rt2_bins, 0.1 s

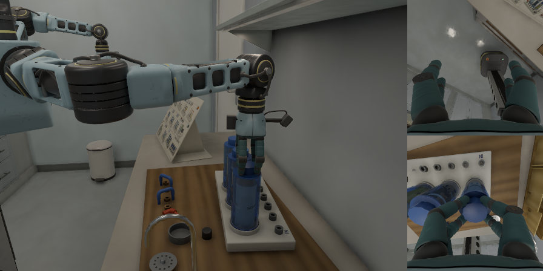R 404 -583 207, 0 0 -100, -70 -71 0, 16, tips 19 -16 130, 19 16 130, -19 21 131, -19 -21 130. L 448 318 325, 0 0 -100, 0 -100 0, 112, tips 19 66 131, 19 -66 131, -19 -66 131, -19 66 131. Base. Camera -50 -930 470, 63 71 -32, 74 -67 0

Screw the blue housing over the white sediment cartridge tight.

0 128 128 128 128 128 128 250 128 122 131 128 141 133 128 146 134 128 115 133 128 128 128 128 128 128 0 128 128 128 128 128 128 128 128 128 128 128 128 128 128 128
